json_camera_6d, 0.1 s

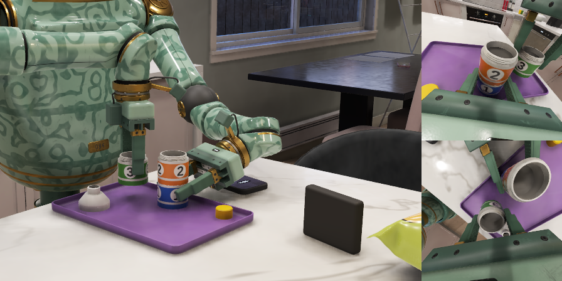R -143 42 1283, -2 97 23, 41 22 -89, 53. L -67 87 1259, -78 45 -44, -56 -20 80, 53. Camera 421, 2 -97 -24
{"right": {"position": [-0.143, 0.042, 1.283], "rotation": [0.912, -0.078, 0.403, 0.410, 0.219, -0.886], "gripper": 0.053}, "left": {"position": [-0.067, 0.087, 1.259], "rotation": [-0.271, -0.873, -0.406, -0.563, -0.199, 0.802], "gripper": 0.053}}

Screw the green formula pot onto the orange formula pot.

{"right": {"position": [-0.141, 0.020, 1.277], "rotation": [0.720, -0.146, 0.678, 0.693, 0.187, -0.696], "gripper": 0.040}, "left": {"position": [-0.067, 0.088, 1.260], "rotation": [-0.275, -0.872, -0.404, -0.558, -0.198, 0.806], "gripper": 0.040}}
